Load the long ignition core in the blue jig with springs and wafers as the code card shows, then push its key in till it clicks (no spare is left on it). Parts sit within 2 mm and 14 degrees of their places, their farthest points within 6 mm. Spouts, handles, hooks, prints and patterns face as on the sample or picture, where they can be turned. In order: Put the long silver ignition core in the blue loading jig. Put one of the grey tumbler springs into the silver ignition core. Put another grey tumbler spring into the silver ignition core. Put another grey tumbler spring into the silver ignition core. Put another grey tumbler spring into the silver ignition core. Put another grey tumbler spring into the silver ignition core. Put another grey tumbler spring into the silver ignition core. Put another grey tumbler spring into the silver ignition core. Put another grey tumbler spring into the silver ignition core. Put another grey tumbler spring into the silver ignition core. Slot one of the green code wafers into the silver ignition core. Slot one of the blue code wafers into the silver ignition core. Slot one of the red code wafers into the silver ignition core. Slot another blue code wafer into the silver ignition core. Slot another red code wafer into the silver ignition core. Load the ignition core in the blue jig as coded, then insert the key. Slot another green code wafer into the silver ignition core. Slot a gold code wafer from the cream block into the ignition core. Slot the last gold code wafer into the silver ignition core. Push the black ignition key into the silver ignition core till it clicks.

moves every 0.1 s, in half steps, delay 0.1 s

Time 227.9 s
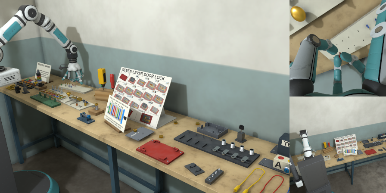C520 R363664792500600501561500579011t500487631i607466634m508511632r492510632l393465634e315529738

R530496392
R530498392500502500500
R530498393500504500500
R530498393
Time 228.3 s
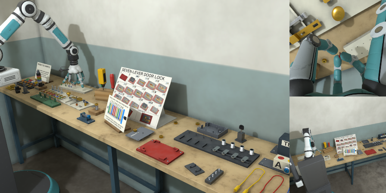C520 R369663772500600500562500579011t500487631i607466634m508511632r492510632l394466635e318523726

R530500393498502499500
R530498393498502499500
R530498393498504499500
R530498393
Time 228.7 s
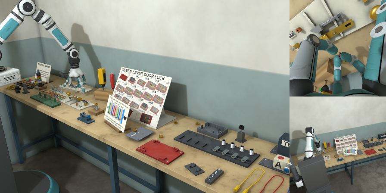C520 R377663746500600501563500577011t500487631i607466634m508511632r492510632l394466635e322520715

R529500395500502500500
R529498395500502500500
R530498393498504499500
R530498393
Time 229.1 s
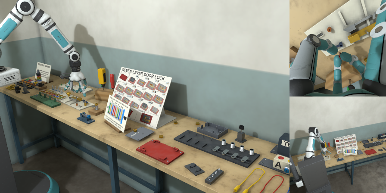C520 R383663723500600501565499576011t500487631i607466634m508511632r492510632l394466635e325519704

R529500395498502499500
R529498395498502499500
R530498393498504499500
R530498393
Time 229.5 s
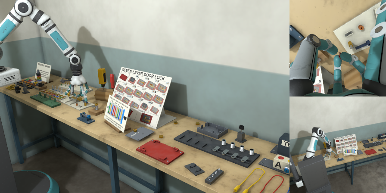C520 R390663700500600500566500575011t500487631i607466634m508511632r492510632l394466635e329519693

R527498395500502500500
R527500395500502500500
R528502397
R526504403498502499500
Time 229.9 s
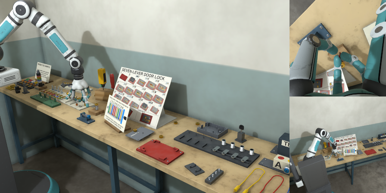C520 R397663677500600501568499573011t500487631i607466634m508511632r492510632l394466635e332522681

R523508415498502499500
R516522439
R509532462
R503534482
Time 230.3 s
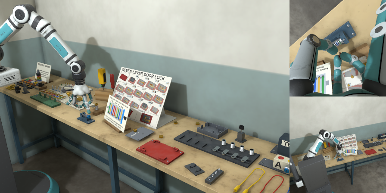C520 R402666659500600501569500573011t500487631i607466634m508511632r492510632l394466635e335528672

R500528496
R499514502
hold
hold
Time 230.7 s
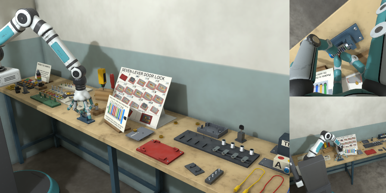C520 R403672656500600500569500573011t500487631i607466634m508511632r492510632l394466635e338532670

hold
hold
R497498501
R497498503
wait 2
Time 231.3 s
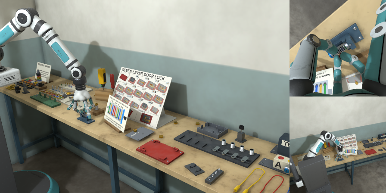C520 R402672657500600500569500573011t500487631i607466634m508511632r492510632l394466635e338532670

hold
R498504499
R498510499
R498508499
R497502501
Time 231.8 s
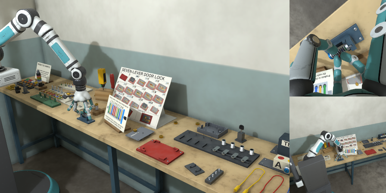C520 R403674657500600500569500573011t500487631i607466634m508511632r492510632l394466635e339533670

hold
R495500502
hold
R497500503
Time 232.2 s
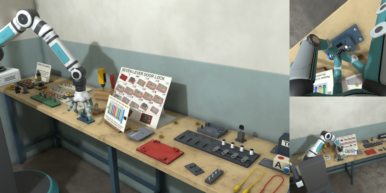C520 R402674657500600500569500573011t500487631i607466634m508511632r492510632l394466635e339533670

hold
hold
R495498502
hold
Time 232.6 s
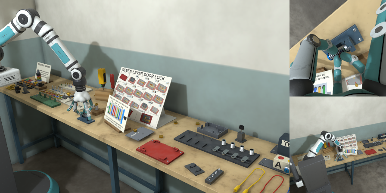C520 R402674657500600500569500573011t500487631i607466634m508511632r492510632l394466635e339533671

R497500501
R501500498
R501500496
hold
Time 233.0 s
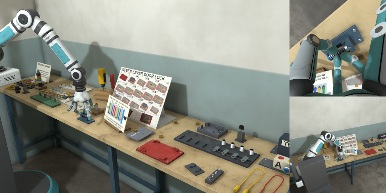C520 R402675657500600500569500573011t500487631i607466634m508511632r492510632l394466635e339533671

R498500499
hold
R497500501
hold
